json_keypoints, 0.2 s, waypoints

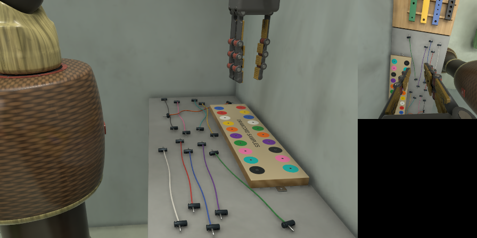R 483 -294 324, 0 0 -100, -99 11 0, 40. Base. Camera 98 -847 475, 35 86 -37, 93 -37 0
{"arm": {"points": [483.1, -294.8, 443.8, 512.7, -297.5, 323.7, 452.6, -291.0, 323.9]}, "base": [0.0, 0.0, 0.000]}

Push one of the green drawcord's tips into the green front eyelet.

{"arm": {"points": [483.4, -294.5, 443.8, 513.0, -297.3, 323.7, 452.9, -290.7, 324.0]}, "base": [12.0, 58.3, 0.000]}
